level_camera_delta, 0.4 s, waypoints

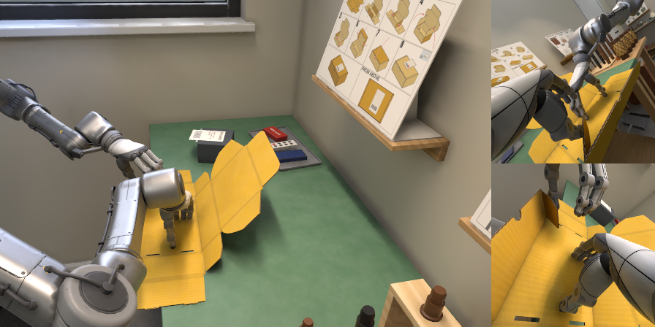R -160 678 811, 0 100 2, 8 -2 100, 91, tips 10 -3 133, 25 104 136, 6 105 135, -11 105 131. L -242 607 898, 49 82 -31, -68 58 45, 55, tips 13 -16 133, 25 -87 135, 7 -87 135, -11 -88 131. Base. Camera 1495, 2 51 86, 100 -3 0

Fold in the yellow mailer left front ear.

R501510499499500501485t501507502i500500500m500503501r500500500 L490458506500509501499t500499501i500500500m500500500r500500500 B500500500
